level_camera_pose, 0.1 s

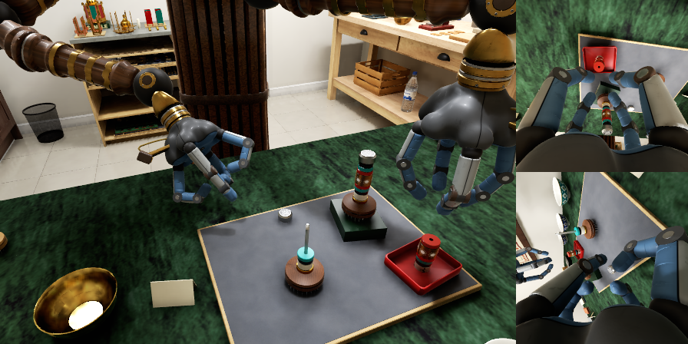R -70 404 537, 57 62 -54, 13 58 80, 15, tips 0 0 178, 35 0 132, 0 34 132, -34 0 132. L 289 331 426, 0 100 0, -31 0 -95, 44, tips 0 31 179, 32 0 179, 0 -32 179, -32 0 179. Base. Camera 527, -2 55 83, 100 3 0
R482601384557562446513558580015t500500500i500500500m500500500r500500500 L572583357500600500469500405044t500500500i500500500m500500500r500500500 B500500500

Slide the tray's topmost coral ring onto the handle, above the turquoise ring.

R483601384557562446513558580014 L575590357500600500469500405044
